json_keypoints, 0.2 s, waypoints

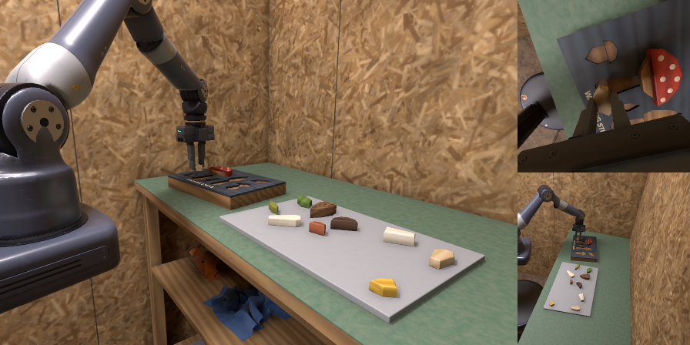R 562 185 90, -1 -1 -100, 99 -10 0, 23. Camera -89 -609 286, 75 62 -22, 64 -77 0
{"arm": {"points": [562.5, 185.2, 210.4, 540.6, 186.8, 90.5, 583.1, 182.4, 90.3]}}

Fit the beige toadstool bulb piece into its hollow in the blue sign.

{"arm": {"points": [564.9, 189.5, 206.5, 547.7, 191.0, 86.5, 581.2, 187.5, 86.4]}}
